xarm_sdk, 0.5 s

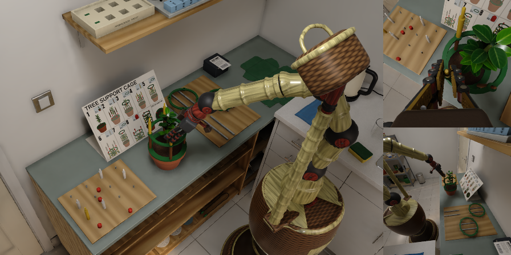R 446 416 279, 37 35 -86, 68 -73 0, 12. Camera -411 935 1463, 54 -39 -75, -53 -85 6
arm.set_servo_cartesian([446.4, 416.0, 279.0, 179.9, -30.5, 43.2])
arm.set_gripper_position(77)

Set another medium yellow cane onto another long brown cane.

arm.set_servo_cartesian([447.0, 415.9, 277.0, 179.9, -30.4, 43.2])
arm.set_gripper_position(162)
